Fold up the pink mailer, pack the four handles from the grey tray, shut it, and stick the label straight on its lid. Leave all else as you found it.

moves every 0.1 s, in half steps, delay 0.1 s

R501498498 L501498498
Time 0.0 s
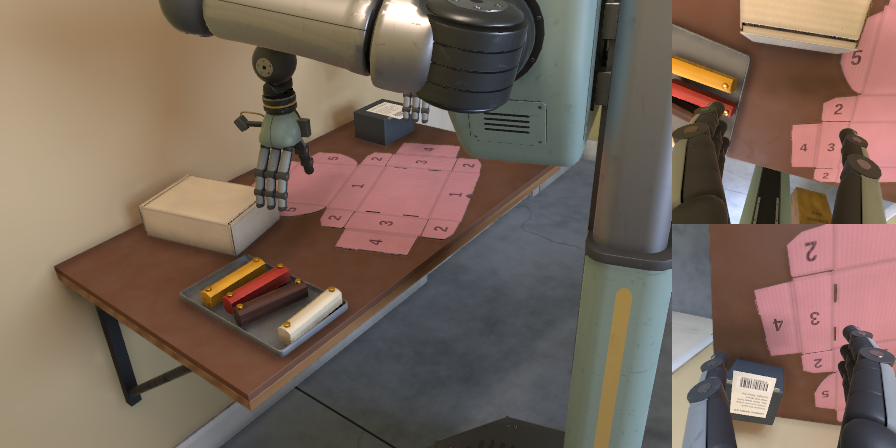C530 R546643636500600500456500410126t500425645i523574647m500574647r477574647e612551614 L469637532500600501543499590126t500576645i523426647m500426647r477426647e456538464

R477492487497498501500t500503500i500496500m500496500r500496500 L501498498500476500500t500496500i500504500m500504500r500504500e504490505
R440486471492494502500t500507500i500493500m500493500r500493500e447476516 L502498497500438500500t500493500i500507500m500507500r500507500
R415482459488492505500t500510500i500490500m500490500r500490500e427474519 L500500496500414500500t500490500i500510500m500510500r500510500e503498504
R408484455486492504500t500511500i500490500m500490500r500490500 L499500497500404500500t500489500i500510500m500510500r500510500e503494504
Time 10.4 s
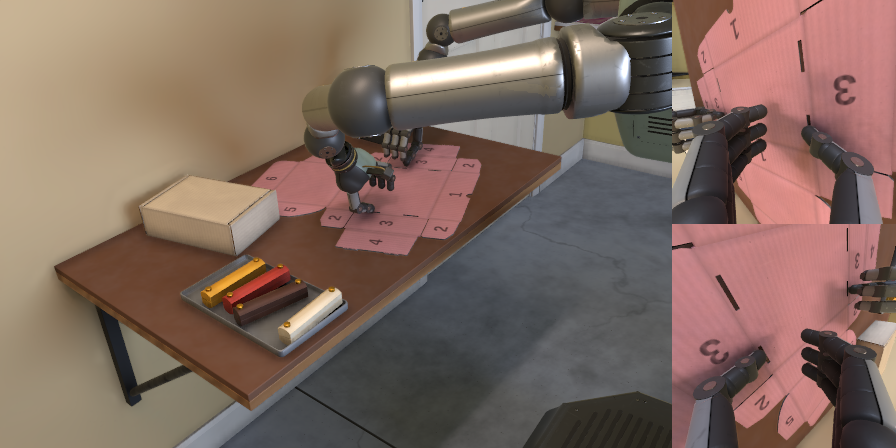C530 R528665613462579451451438438040t500471645i523528646m500528646r477528646e622583618 L508664566538579549452562438039t500529645i523472647m500472647r477472647e506576464

hold
Lt500503501
R502502497t500497501
R502506497t500496501 L501506498t500504501
R502510497 L501510498
Rt500494502 L503512499t500505501
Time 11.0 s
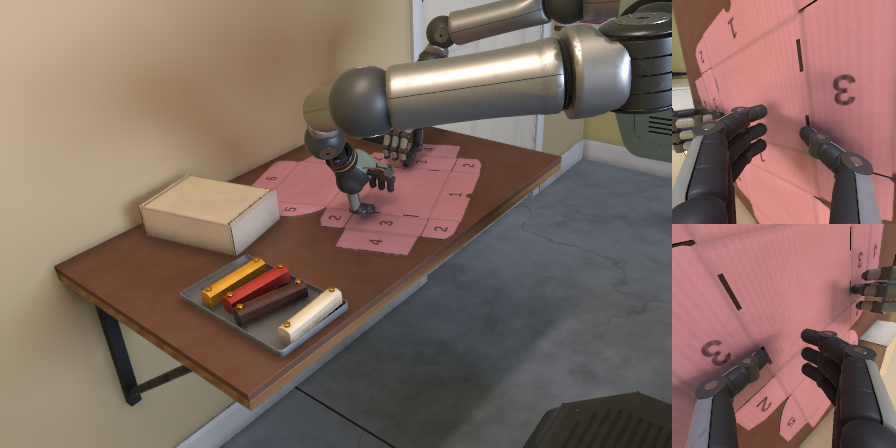C530 R529666613462579452451439438037t500473644i523528646m500528646r477528646e622583617 L508664566538579549452561438037t500527644i523472647m500472647r477472647e506577464

Lt500507501
Rt500492502 Lt500508502
Rt500491502 Lt500509502
R501508494t500490503 Lt500510503
R506508490 L498508499
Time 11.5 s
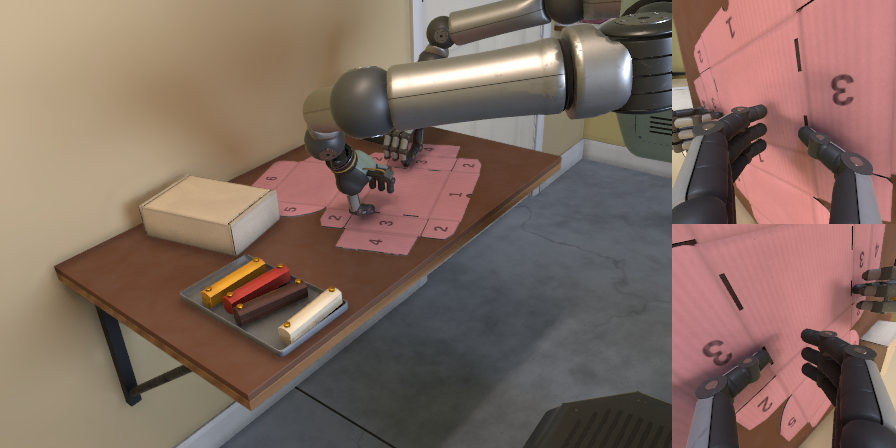C530 R529666613462579452451439438036t500474644i523528646m500528646r477528646e621583617 L508665566537579548452561437036t500526643i523472647m500472647r477472647e506577465

R514508483t500489503 L493508501t500511503
R521510479t500489502 L488510500t500512503
R522510478t500488502 L489510499t500513503
R521512475 L489510496t500514503
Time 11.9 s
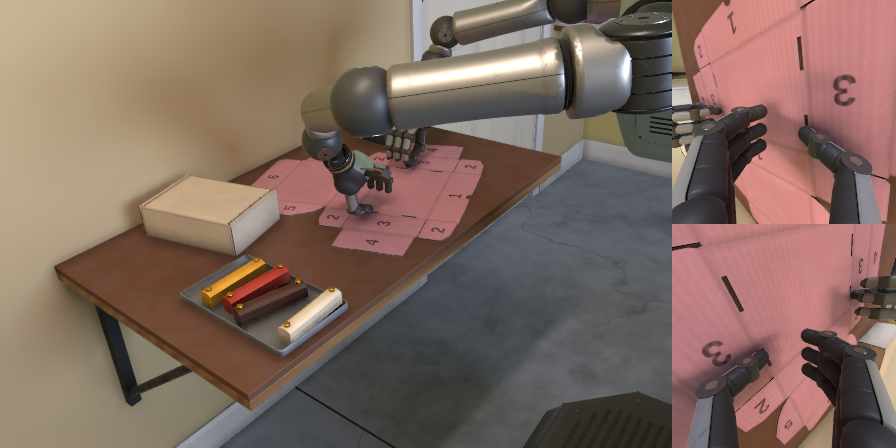C530 R530666612462579452451439438037t500473644i523528646m500528646r477528646e625584619 L507665566538579548452561437036t500526644i523472647m500472647r477472647e506577465

R521512471 L488510493t500515503
R520512468t500488502 L488510489
R520512465t500487502 L489510487t500516503
R520512463 L488512484
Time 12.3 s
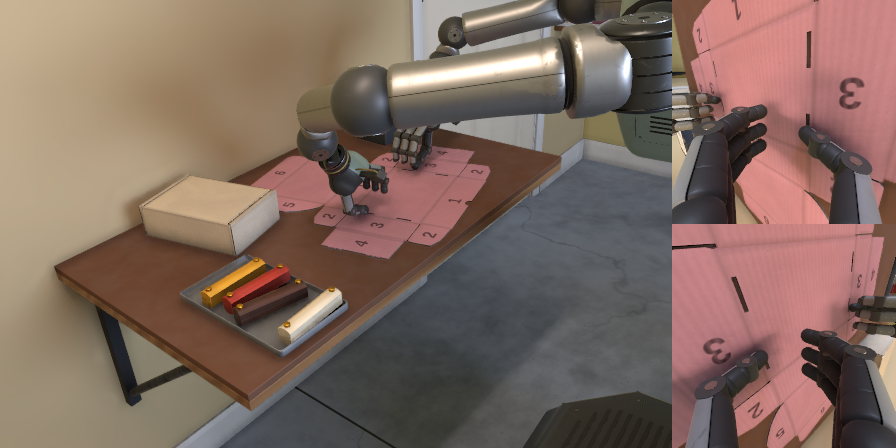C530 R533665608462579452452439438038t500472644i523528646m500528646r477528646e631585621 L505665565538579548452561438036t500526644i523472647m500472647r477472647e506577465

R520510463t500487503 L488510484t500517502
R515500474t500487503 L492500486
R510490487 L496488491t500518502
R506480497 L498478495
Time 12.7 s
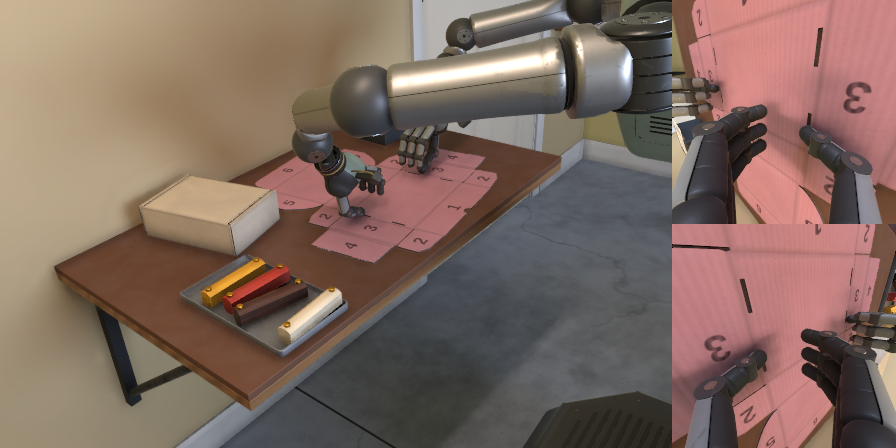C530 R537665601462579452452439438040t500470645i523528646m500528646r477528646e636586623 L503664563538579549452562438038t500528645i523472647m500472647r477472647e506576464

R505474503 L495474493
R511472529t500499499 L478472478t500505500
R520478555t500508498 L460476461t500492499
R525482567t500510498 L447482455t500488499
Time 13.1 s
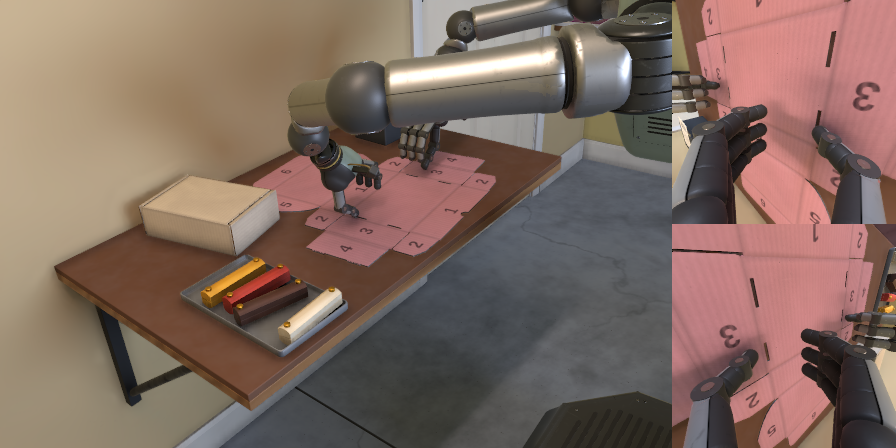C530 R538660603462579452451438438050t500460647i523528646m500528646r477528646e637584624 L500660561538579549452561437053t500543647i523472647m500472647r477472647e505574461

R521484565 L450486458t500488499
R513490539 L469490474t500492499
R506496510 L491494491
R503498499
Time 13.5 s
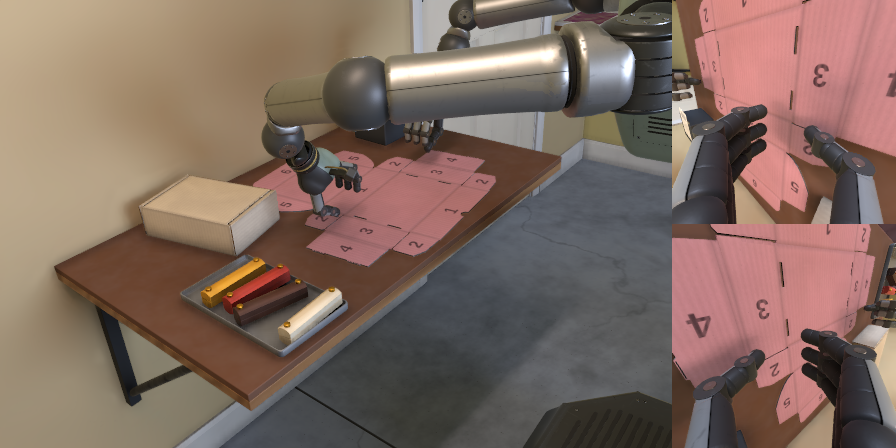C530 R542657616462579451451438438041t500469645i523528646m500528646r477528646e638581625 L490656553538579549452562438042t500532646i523472647m500472647r477472647e505571457

hold
R499500502 L497502498
R486514529500496500500 L467514493500496500500
R471526555500492500500e398482461 L437524485500494500500
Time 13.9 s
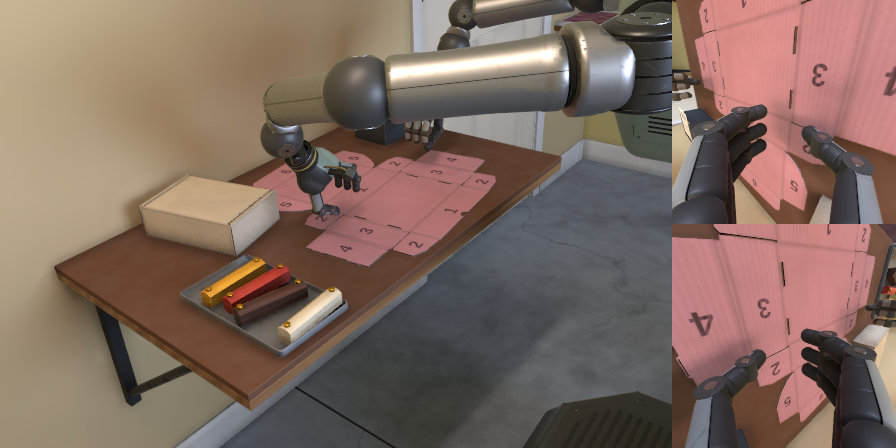C530 R542657616462579451451438438041t500470645i523528646m500528646r477528646e637580625 L490656553538579549452561438040t500530645i523472647m500472647r477472647e505571458

R466532557500492500500e383484446 L434530486500494500500
R472528546502494501500e391506437 L450532491500494500500
R486524524 L477528496
R495520504 L497522501
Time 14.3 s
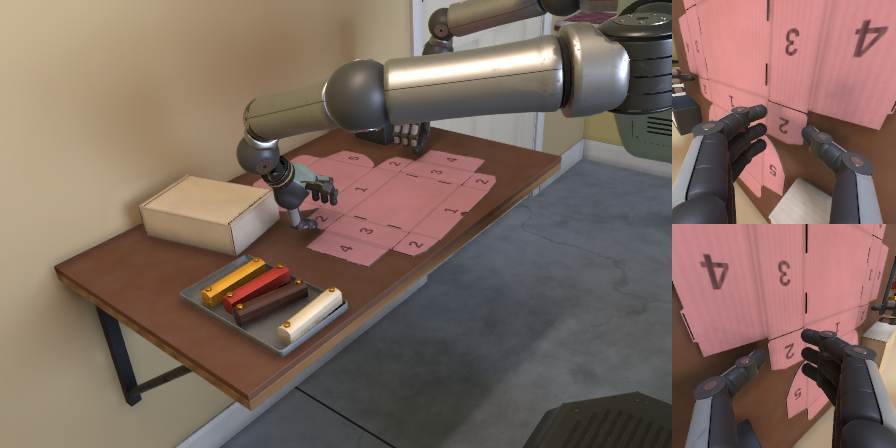C530 R535664628465578449455438436041t500470645i523528646m500528646r477528646e616579615 L477663551536579550455562435040t500530645i523472647m500472647r477472647e506575464

R504514497 L504514500
R505510496 L506510501t500503501
hold
Rt500496501 Lt500506501
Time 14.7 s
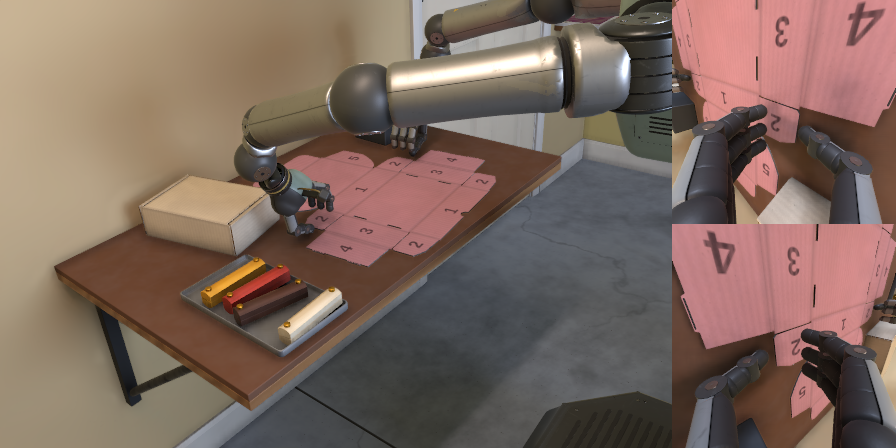C530 R534666629465579449456438435037t500473644i523528646m500528646r477528646e612581612 L476665550535579550455561435036t500526644i523472647m500472647r477472647e506576466

R502506492500500500500 Lt500507502
R498506487t500495501 L510506506t500508502
R495506484t500494501 L514506512t500509502
R493504480t500493501 L516506516t500509502
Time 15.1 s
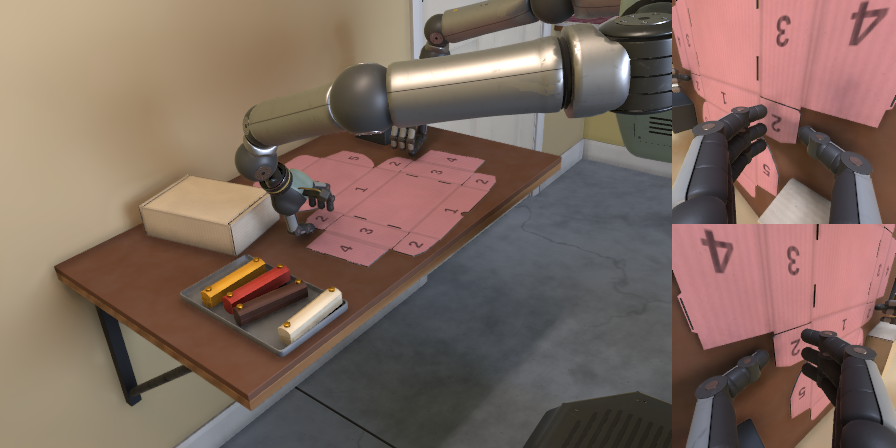C530 R534666628465579450456439435037t500473644i523528646m500528646r477528646e612581612 L476665551535579550455561435036t500526644i523472647m500472647r477472647e506576467

R494504478t500493502 L517506514t500510502
R493506480t500493502 L517508514t500510502
R493506480 L517508514
R495498484t500493502 L516500512t500510503
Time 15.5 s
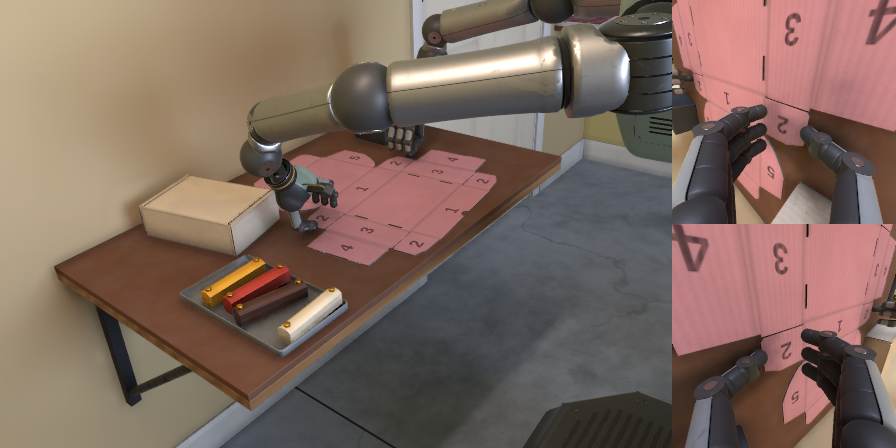C530 R532666625465579450455439435039t500471644i523528646m500528646r477528646e612581612 L478665554535579550455561435038t500528644i523472647m500472647r477472647e507577468

R499490486 L514492508
R498482487 L512484507
R500472488t500499500 L510474506t500504501e499484502
R499462486t500502500 L514462508t500500501
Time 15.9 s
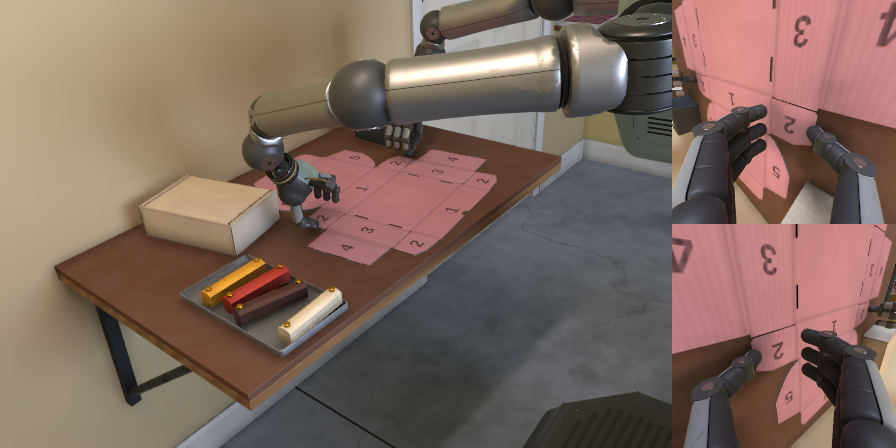C530 R530663624465579450455439435046t500464646i523528646m500528646r477528646e613579613 L479662556535579550455561435047t500537647i523472647m500472647r477472647e506575468

R496456482t500504499 L515456511t500496500
R491458475t500506499 L517458519t500493499
R487462470t500508499 L522462526t500491498
R481468464t500510499 L527468533t500488498
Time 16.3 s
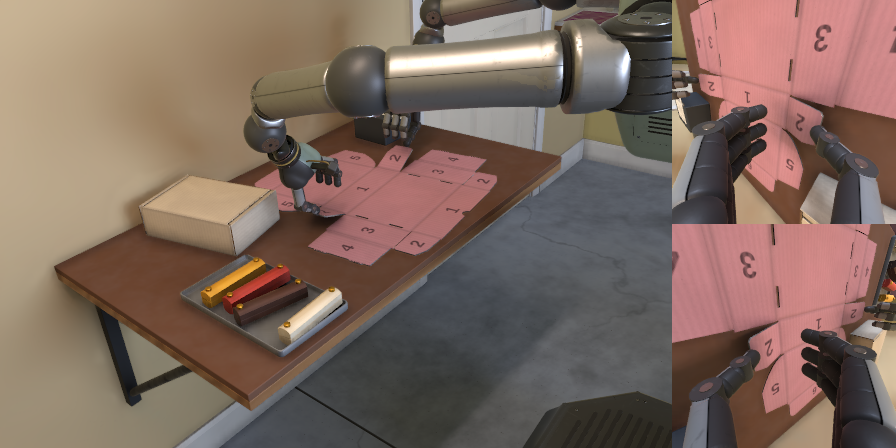C530 R529654621465579450455439435048t500463646i523528646m500528646r477528646e616575615 L481654558535580550455561434051t500541647i523472647m500472647r477472647e506570466

R479476461t500511499 L530474537t500486498
R480486461t500510499 L529482534t500485498
R486494472t500507499 L524492527t500487498
R504500500 L504502500t500493499
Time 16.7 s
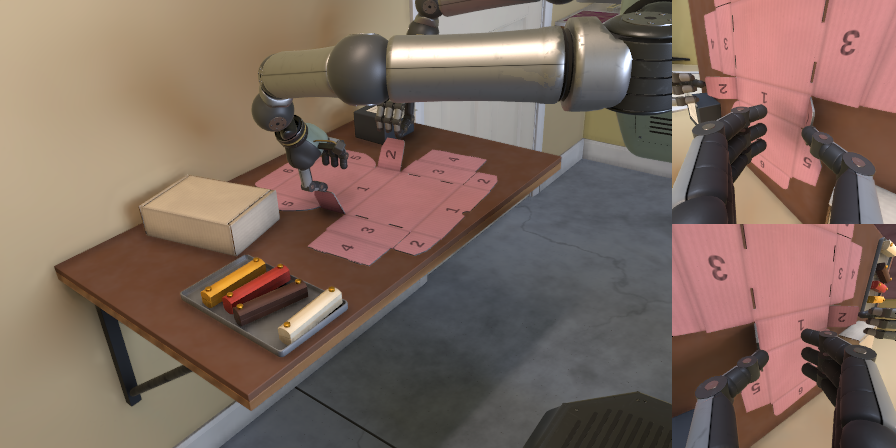C530 R525648615465579450455439435036t500474644i523528646m500528646r477528646e616572615 L485647564534580550455560434037t500527644i523472647m500472647r477472647e506567468

R521502523t500500501 L487504474
R533516539t500497501 L474518456t500501501
R537532544t500496501 L470532451t500505501
R535540540t500496500 L473538455t500506501
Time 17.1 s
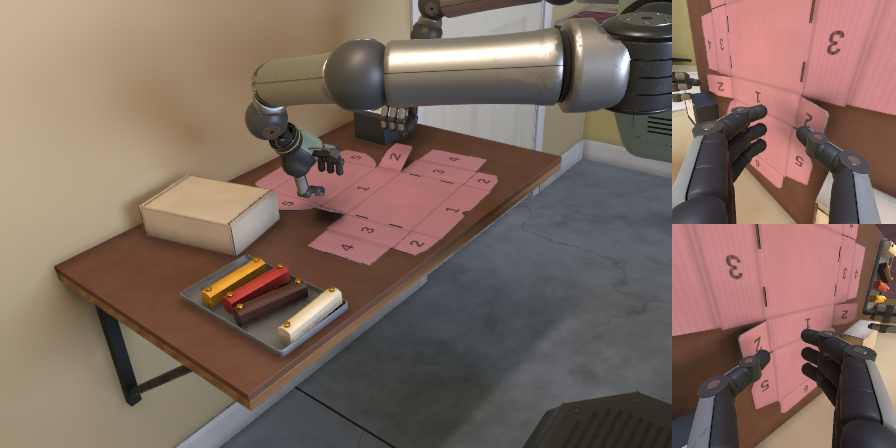C530 R529651621465579449455438435036t500474645i523528646m500528646r477528646e617572616 L482651558535579550455561435034t500524644i523472647m500472647r477472647e506568466

R529536534 L476536461
R519522520t500498500 L484522475
hold
R505498498
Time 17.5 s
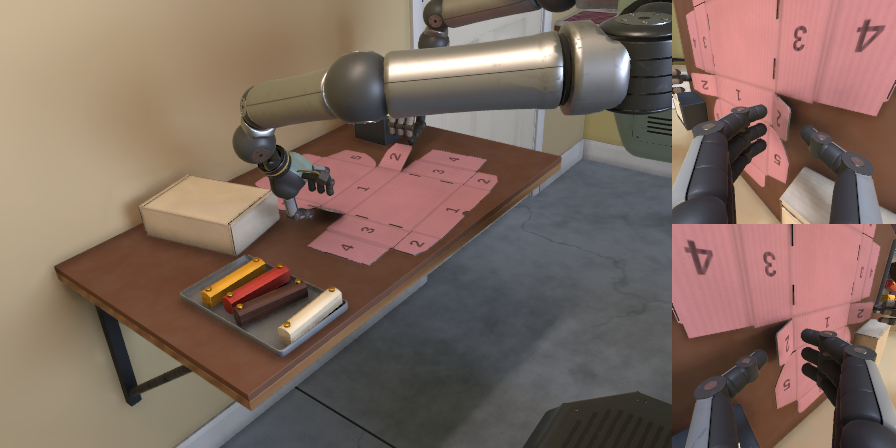C530 R533658628465579449455438435039t500471645i523528646m500528646r477528646e616575615 L477657552536579550455562435039t500529644i523472647m500472647r477472647e505571464

hold
R504500497 L503500499
R505510496 L504510500
R509524496 L508522502
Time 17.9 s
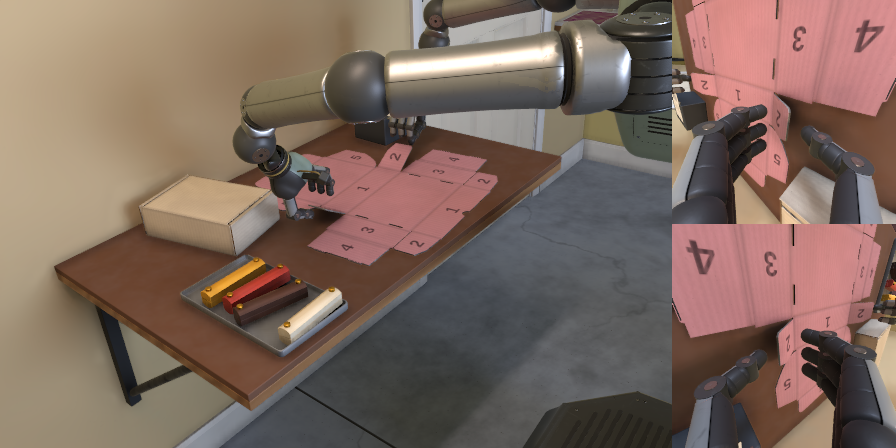C530 R534658628465579449455438435039t500471645i523528646m500528646r477528646e615575615 L477657552535579550455561435039t500529644i523472647m500472647r477472647e505571464

R511530497 L507528504
R511530497 L508528507
R498518483 L517518519
R483504465 L527504533
